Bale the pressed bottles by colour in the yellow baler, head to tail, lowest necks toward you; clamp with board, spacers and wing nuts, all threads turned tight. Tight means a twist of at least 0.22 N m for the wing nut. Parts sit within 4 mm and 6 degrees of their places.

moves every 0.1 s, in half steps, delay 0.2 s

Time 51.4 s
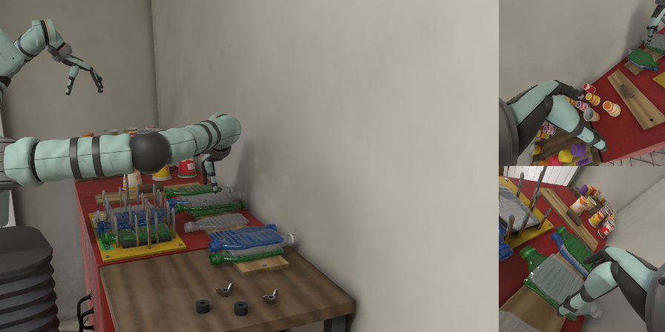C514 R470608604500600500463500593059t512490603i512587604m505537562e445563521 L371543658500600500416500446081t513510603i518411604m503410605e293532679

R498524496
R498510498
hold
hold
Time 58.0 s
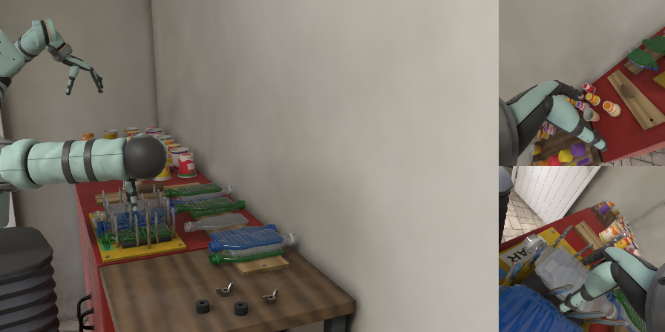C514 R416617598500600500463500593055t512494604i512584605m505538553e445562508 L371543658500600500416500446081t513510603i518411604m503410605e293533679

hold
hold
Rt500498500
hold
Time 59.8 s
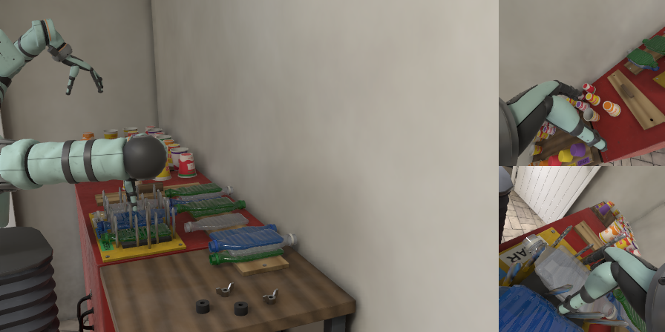C514 R416617599500600500463500593058t513491604i512586605m505537557e445562508 L371543658500600500416500446081t513510603i518411604m503410605e293533679

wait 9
Rt499498499
hold
hold
Rt500499499
hold
Rt500499499
Rt500500499
hold
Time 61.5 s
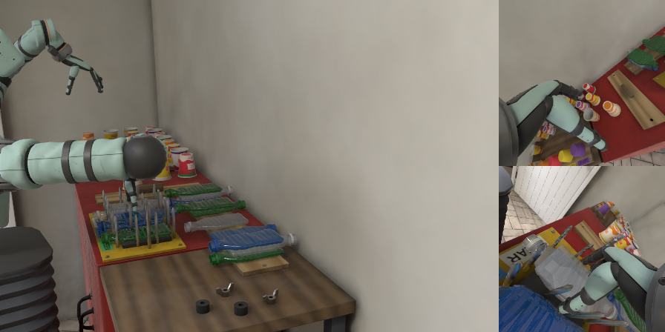C514 R416617598500600500463500593056t513493603i512586605m505537557e445562508 L371543658500600500416500446081t513510603i518411604m503410605e293533679

Rt500501500
Rt500503501
hold
Rt500498501i500501500m500500502
Rt500496500i501502499m500500504
Rt500496500m500500504
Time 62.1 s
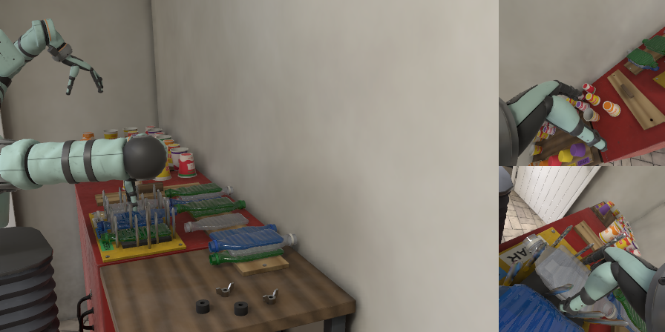C514 R416617598500600500463500593056t513493604i512587605m505537558e445562508 L371543658500600500416500446081t513510603i518411604m503410605e293533679

Rt500496499
Ri500503499
hold
Rt500496499
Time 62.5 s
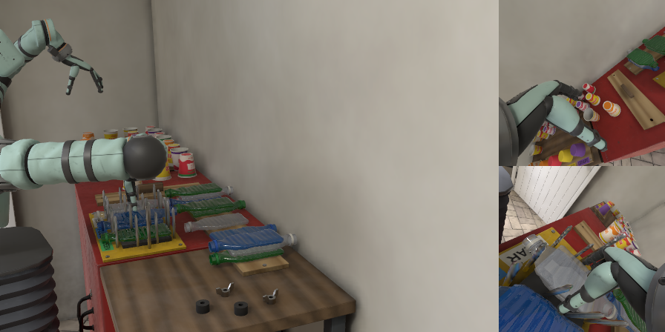C514 R416617599500600500463500593057t513492604i513586605m505537561e445562508 L371543659500600500416500446081t513510603i518411604m503410605e293533679

hold
hold
Rt500496498
Rt500495498
hold
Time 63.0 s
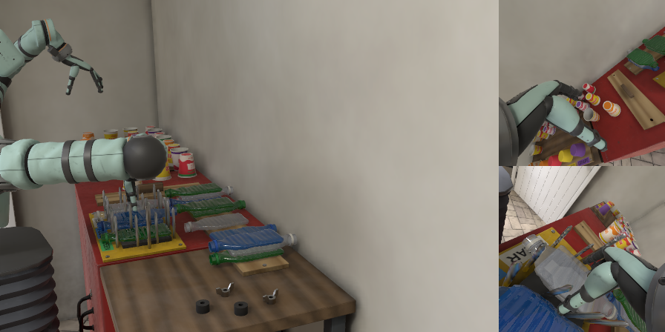C514 R416617599500600500463500593058t513491604i513587604m505537561e445562508 L371543659500600500416500446081t513510603i518411604m503410605e293533679

hold
Rt500495498
Rt500496498
R498494498t501498499i499500500
R498484496t499499499
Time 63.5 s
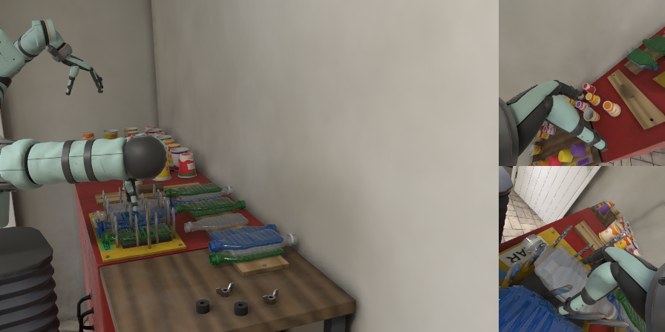C514 R416617599500600500463500593059t513491603i513587604m505537561e445562508 L371543659500600500416500446081t513510603i518411604m503410605e293533679

R500468496t501500500
R500446496t497500500
R500424498t501499500i501500500e494458500
R500408500t501500501e492448502
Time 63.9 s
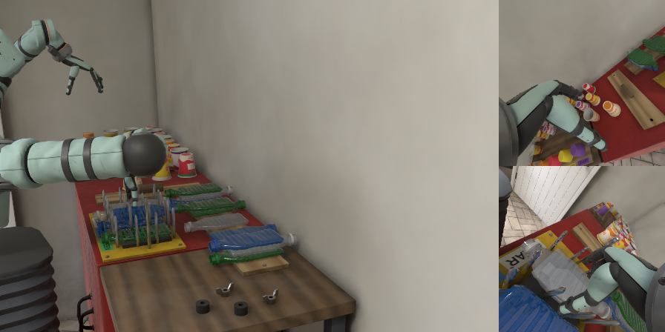C514 R416611599500600500463500593058t513491603i512587604m505537561e445559507 L371543658500600500416500446081t513510603i518411604m503410605e293533679

R514404509m500500501
R544424530
R573448552t499500500
R589478563t499500500
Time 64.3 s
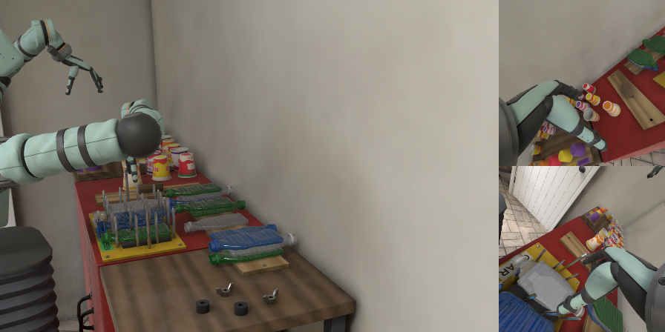C514 R423591603500600500463500593058t514491604i513587604m505537562e443549509 L371543658500600500416500446081t513510603i518411604m503410605e293532679

R595498565
R597504565
R595506563
R593514563
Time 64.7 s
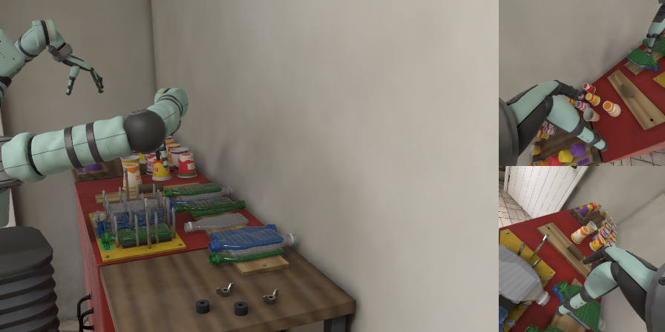C514 R444590618499600500463500593058t513491604i513587604m505537562e443551524 L371543659500600500416500446081t513510603i518411604m503410605e293532679

R583528557
R556550537
R529560518
R512546505
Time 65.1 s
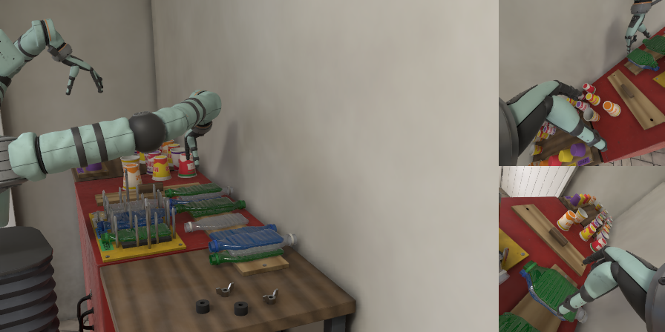C514 R459598629499600500463500593058t513491604i513587604m505537562e439557542 L371544659500600500416500446081t513510603i518411604m503410605e293532679

R504526498
R498510496
hold
hold
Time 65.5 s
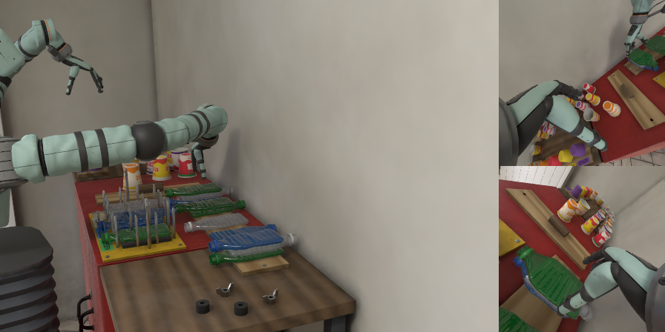C514 R460603629500600500463500593058t513491604i513587604m505537562e439560543 L371543658500600500416500446081t513510603i518411604m503410605e293532679

hold
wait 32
R498498496
R498506496
R498518496
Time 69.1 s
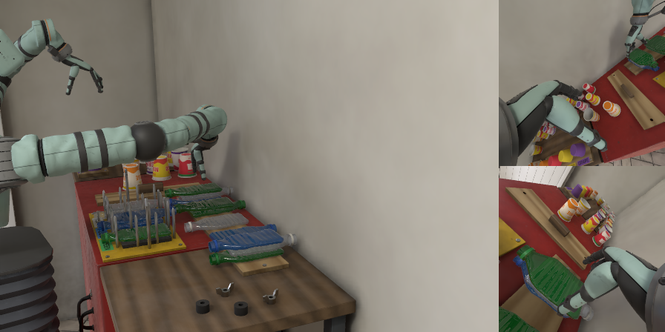C514 R460604629500600500463500593058t513491604i513587604m505537562e439561543 L371543658500600500416500446081t513510603i518411604m503410605e293532679

R498534496
R498546496
R500540496
R498524496
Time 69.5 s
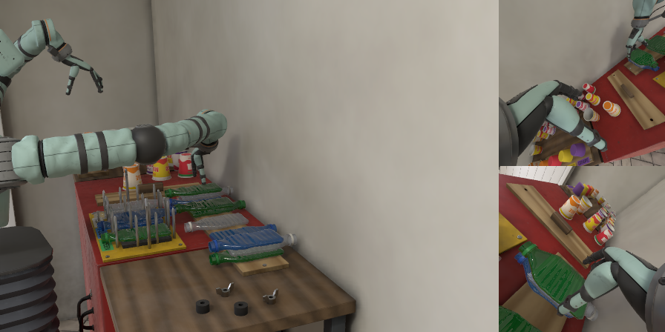C514 R460611629500600500463500593058t513491604i513587604m505537562e439565543 L371543659500600500416500446081t513510603i518411604m503410605e293532679

R498510498
hold
hold
R496496496
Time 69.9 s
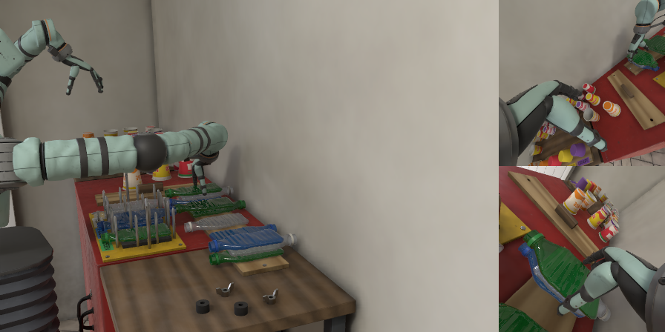C514 R461615629500600500463500593058t513491604i513587604m505537562e439567543 L371543658500600500416500446081t513510603i518411604m503410605e293532679

hold
hold
hold
hold
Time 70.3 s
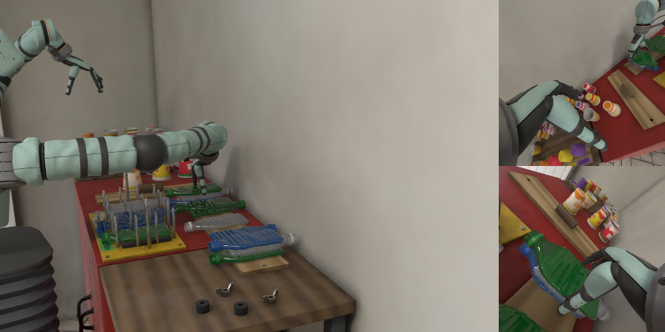C514 R460615629500600500463500593058t513491604i513587604m505537562e439567543 L371543658500600500416500446081t513510603i518411604m503410605e293532679

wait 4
Rt500507501i499493501
Ri499492501
Rt500507500
Rt500504500i500495500
Rt500503501i501497501
Rt500507501i501493501m500500498
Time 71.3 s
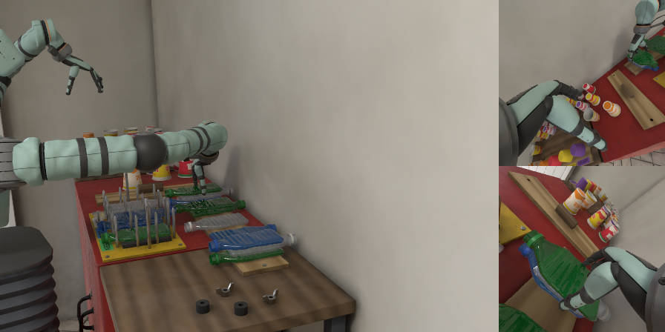C514 R460615629500600500463500593049t513497604i512580605m505537562e439567543 L371543658500600500416500446081t513510603i518411604m503410605e293532679

R498492496i500493501m500500497
R496480496t500509501i500492501
R494462496i500492501m500500497
R492438494500498500500m500500497
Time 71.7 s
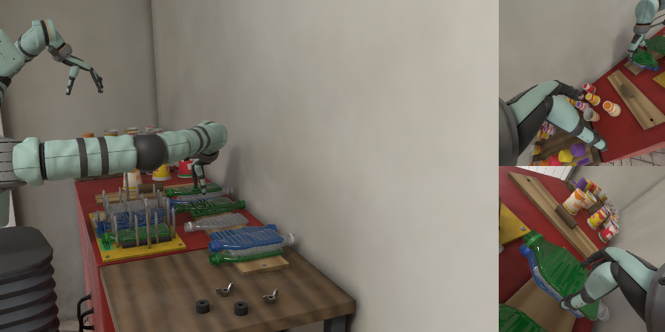C514 R460613629500600500463500593047t513498605i513579606m505537560e439566543 L371543659500600500416500446081t513510603i518411604m503410605e293532679

R489418487500488498500i500492501
R481406475498470496500m500500497
R478412461498452492500
R479444453499436490500
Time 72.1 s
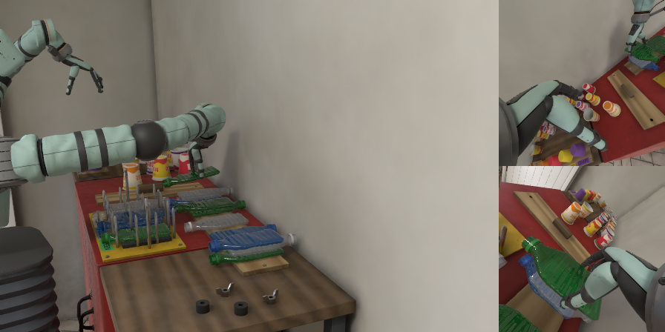C514 R458595625503600500449502586046t513499605i512578606m505537556e439557541 L371543658500600500416500446081t513510603i518411604m503410605e293532679

R481474451497428490500m500500498
R481486451495424490500
R481490449495424490500
R481492449497426490500m500501499
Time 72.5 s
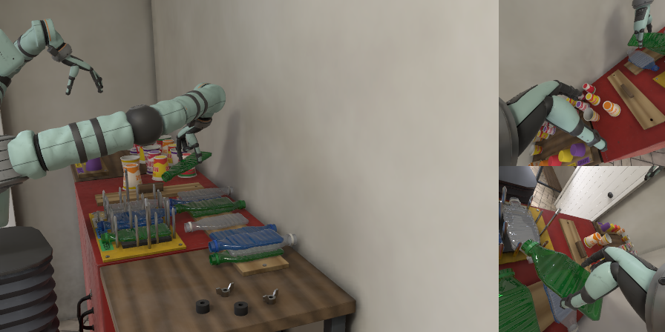C514 R454589617510599501416508553046t513499605i512578606m505537554e438550542 L371543658500600500416500446081t513510603i518411604m503410605e293532679

R481492447497426488500
R479490447497424488500
R479492447495424490500
R481492447495426490500
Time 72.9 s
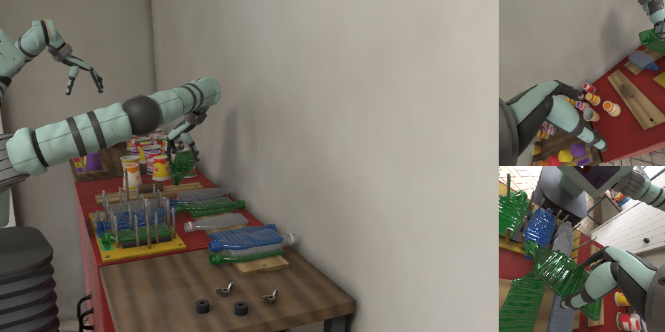C514 R450587605518598508402518492046t513499605i512578606m505538553e437544540 L371543658500600500416500446081t513510603i518411604m503410605e293532679

R481494445495426490500
R479494441494424492500
R477494437492424496500
R478496433488424499500
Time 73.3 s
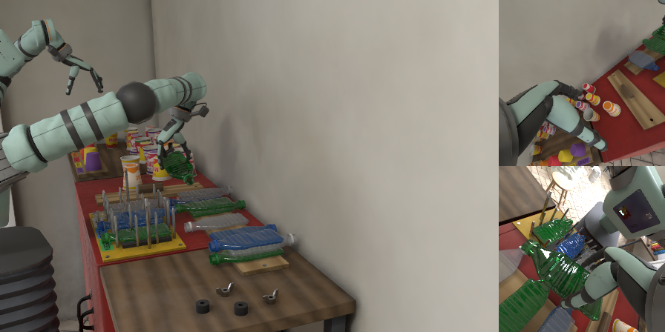C514 R446586595519597515419524446046t513499605i512578606m505538553e436536534 L371543659500600500416500446081t513510603i518411604m503410605e293532679

R476498431486424501500
R472500428484426501500
R472500424484426503500
R472500424482426505500
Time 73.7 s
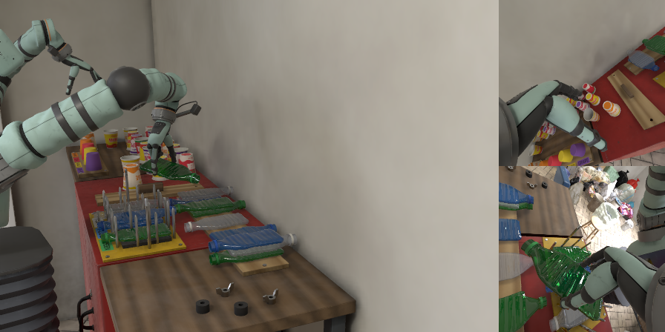C514 R440586579509599514468516407046t513499605i512578606m505538553e434527526 L371543658500600500416500446081t513510603i518411604m503410605e293532679

R470502424482426505500
R470504424482426505500
R474516432484436503500
R482542455490458501500
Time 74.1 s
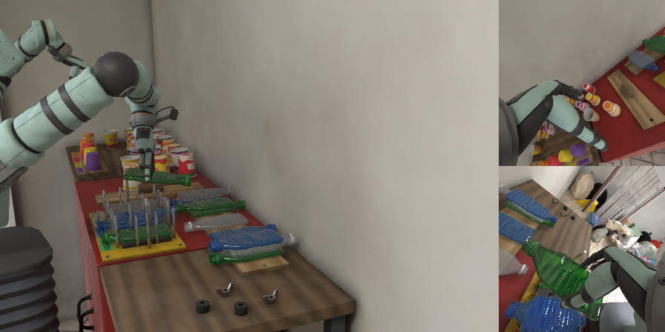C514 R434587564502600505516505401046t513499605i512578606m505538553e430519516 L371543658500600500416500446081t513510603i518411604m503410605e293532679

R491558477494478502500
R498548492
R500528496
R498510496
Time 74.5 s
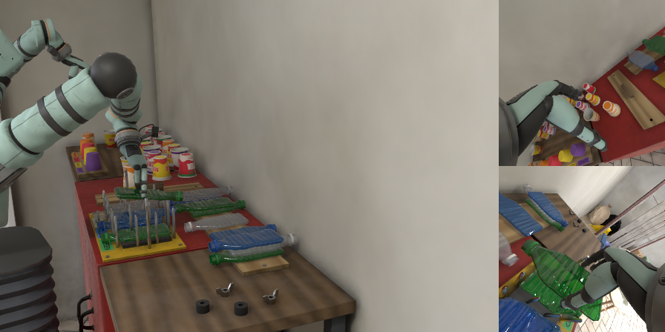C514 R432598558500600500537500407046t513499605i512578606m505538553e433522515 L371544659500600500416500446081t513510603i518411604m503410605e293532679

hold
hold
hold
hold
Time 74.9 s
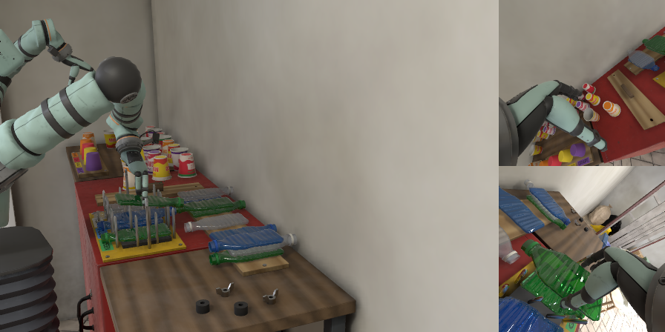C514 R432599558500600500537500407046t513499605i512578606m505538553e433523515 L371543658500600500416500446081t513510603i518411604m503410605e293532679

hold
hold
hold
R498506498
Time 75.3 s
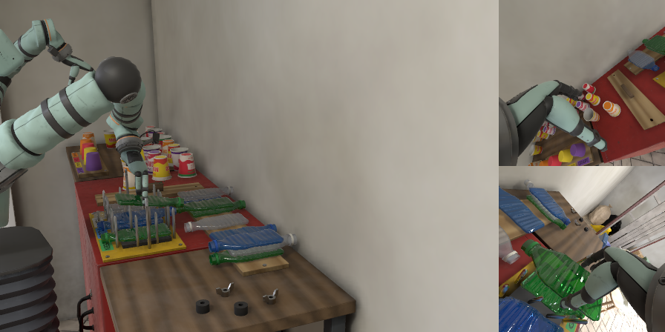C514 R432599558500600500536500407046t513499605i512578606m505538553e433523515 L371543658500600500416500446081t513510603i518411604m503410605e293532679

R498520498
R498538498
R498552498
R498552496
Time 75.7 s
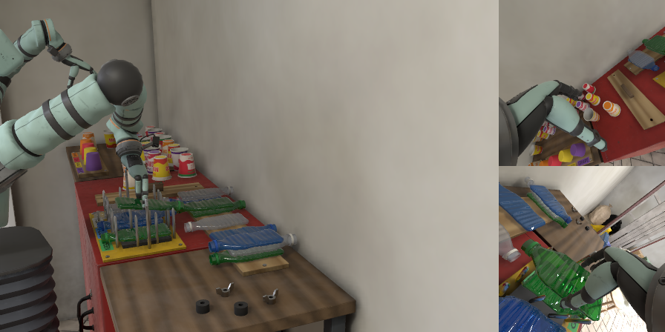C514 R432604558500600500536500407046t513499605i512578606m505538553e435526517 L371543658500600500416500446081t513510603i518411604m503410605e293532679

R498544496
R498532498
R496522500
hold
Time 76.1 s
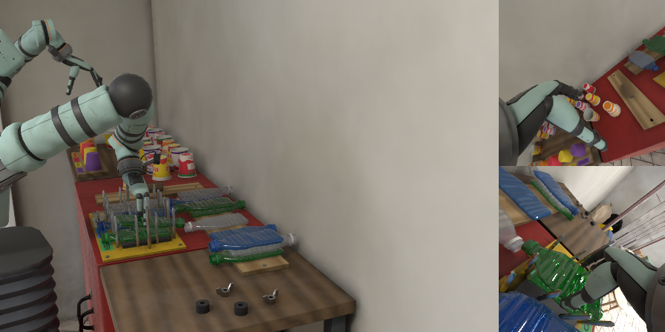C514 R432615558500600500537500407046t513499605i512578606m505538553e438533520 L371543658500600500416500446081t513510603i518411604m503410605e293532679

R500500498
R500498498
hold
hold
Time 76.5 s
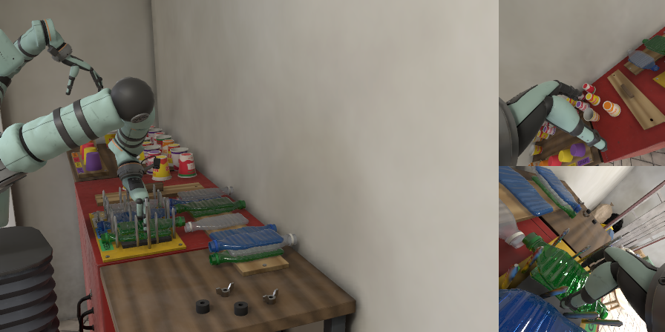C514 R432616558500600500536500407046t513499605i512578606m505538553e438534520 L371543658500600500416500446081t513510603i518411604m503410605e293532679

R500498498t500504500i500496500
Rt499500500i500499500
R500498500t500499500i500501500
Rt500498500i500502500
Rt500498500i500502500
Rt500498500i500502500
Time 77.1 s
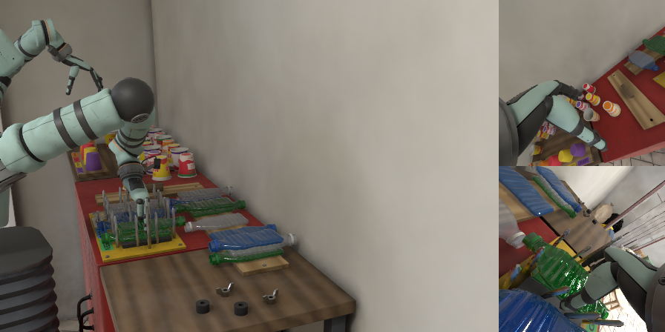C514 R432616558500600500536500407049t512497605i512580606m505538553e438534520 L371543658500600500416500446081t513510603i518411604m503410605e293532679

Rt500496499i500505499m500499503
Rt500496499i500505499m500499506
Rm500499506
Ri501503500m500500505
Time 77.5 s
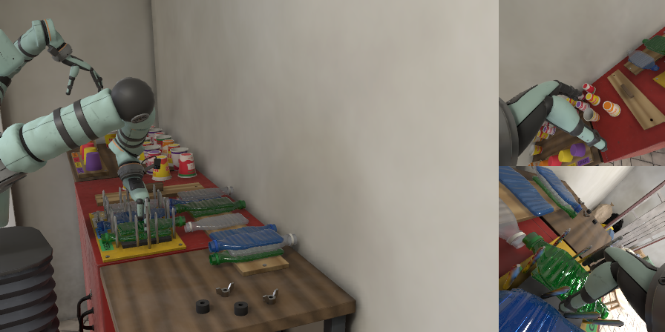C514 R432616558500600500536500407055t512493604i512585605m505537556e438534520 L371543658500600500416500446081t513510603i518411604m503410605e293532679

Rt501498500m500500504
hold
Rt501499500i500499500
R500496496
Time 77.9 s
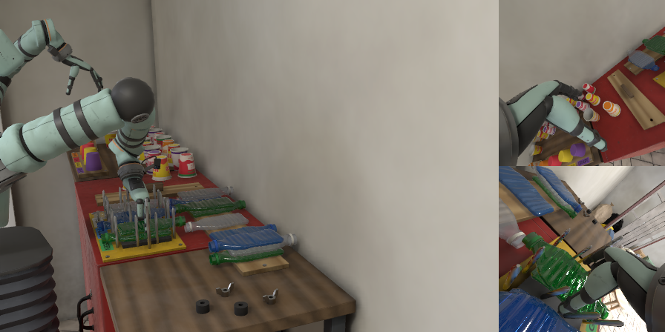C514 R432616558500600500536500407056t513492604i513586605m505536562e438534520 L371543658500600500416500446081t513510603i518411604m503410605e293532679

R500494494
R498484496
R498470498t500501500
R498448498
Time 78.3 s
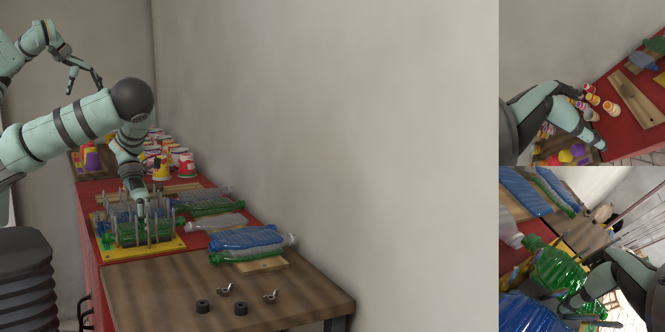C514 R432614558500600500537500407055t513492604i513583606m505536562e438533519 L371543658500600500416500446081t513510603i518411604m503410605e293532679

R500426498
R508406494
R521402489
R555428475
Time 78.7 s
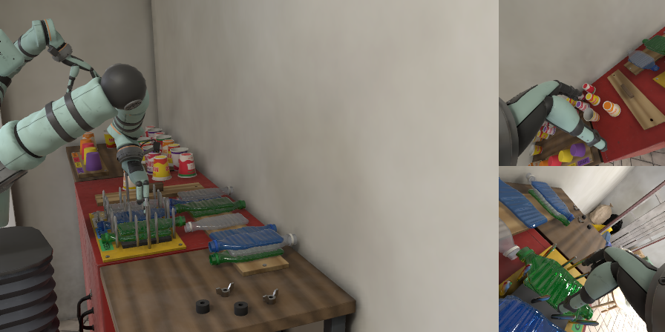C514 R434596557500600501537500407054t513493604i513583606m505536562e433524514 L371543658500600500416500446081t513510603i518411604m503410605e293532679

R592462461
R611486452
R615500448
R615504448
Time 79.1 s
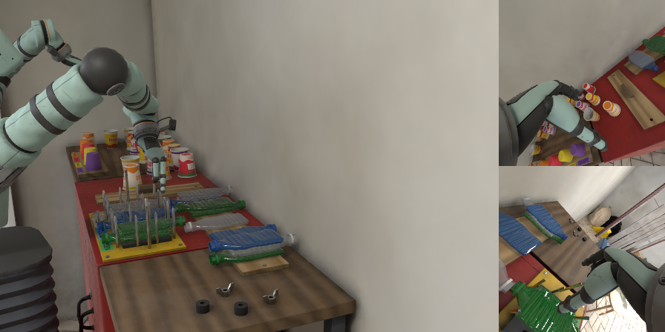C514 R454589549499600501536501407054t513493604i513583606m505536562e430519504 L371543658500600500416500446081t513510603i518411604m503410605e293532679

R613502448
R611502450
R611504450e520534497
R611510450e526544501
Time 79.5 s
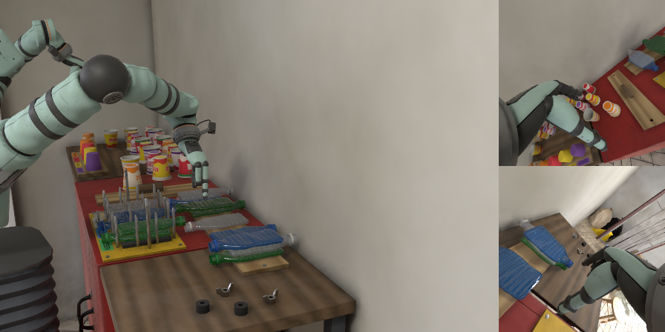C514 R479590538499600500536501407054t513493604i513583606m505536562e431523500 L371543658500600500416500446081t513510603i518411604m503410605e293532679

R605522452
R576542466
R543558478
R519550489
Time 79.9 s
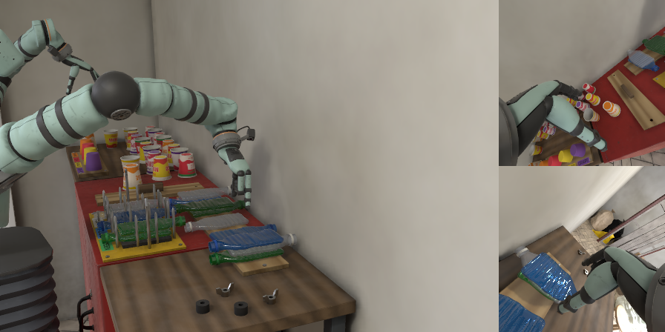C514 R497595530499600500536501407054t513493604i513583606m505536562e436532501 L372543658500600500416500446081t513510603i518411604m503410605e293533679

R504534496500498498500
R498516500
hold
hold
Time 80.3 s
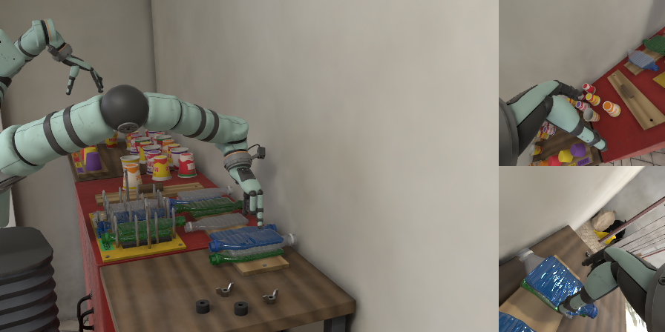C514 R500604529500600500537500407054t513493604i513583606m505536562e439536502 L371543658500600500416500446081t513510603i518411604m503410605e293532679

hold
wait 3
R498506498t500498499i500506498
R498518498
R500534500
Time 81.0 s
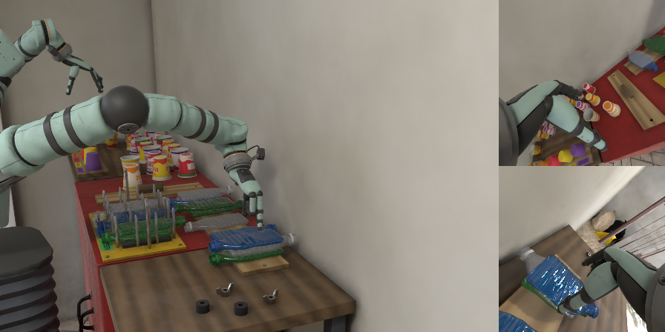C514 R500605529500600500537500407055t513493604i513583606m505536562e439537502 L371543658500600500416500446081t513510603i518411604m503410605e293532679

R500544500500498500500
R500536500
R498524498
R496510498
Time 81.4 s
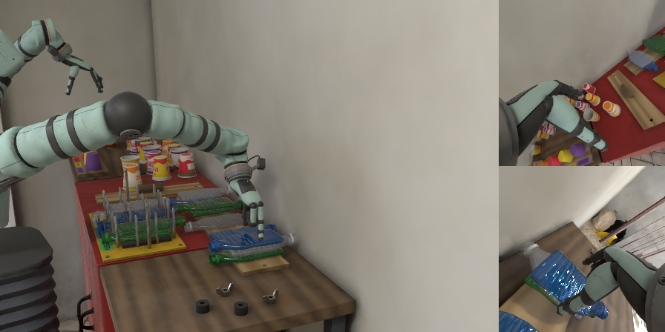C514 R500613529500600500538500407058t513491603i513586605m505536562e440541503 L371543658500600500416500446081t513510603i518411604m503410605e293533679

Ri500502499
hold
hold
hold
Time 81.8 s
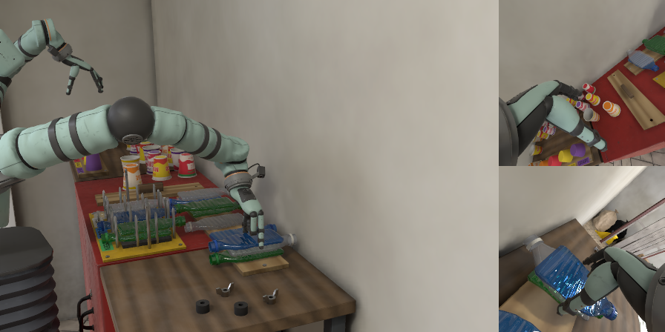C514 R500615529500600500538500407057t513491603i513585605m505536562e441542503 L371543658500600500416500446081t513510603i518411604m503410605e293532679

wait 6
Rt500503501i499500500
Rt500511501i500496500
Rt499510501
Rt499508501i500497500
